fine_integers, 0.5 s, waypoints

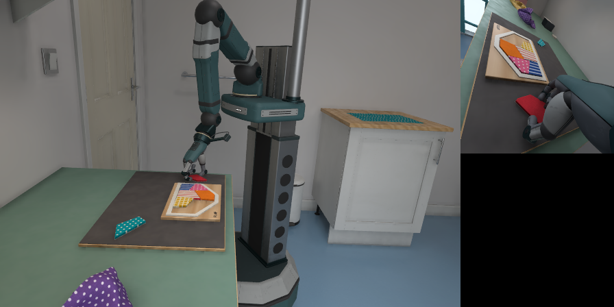R 378 200 7, -5 9 -100, 93 37 -1, 23, tips 17 20 107, 17 72 108, 6 44 69. Base. Camera 788 1168 434, -47 -83 -29, -88 48 5
37808,20013,726,-17188,-25218,-668,2330,1655,1972,10688,1699,7219,10773,624,4384,6881,0,0,0

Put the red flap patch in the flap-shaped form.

38208,19892,697,-14575,-28510,700,848,1750,3504,10223,1959,5712,10166,625,4388,6440,-4,0,1
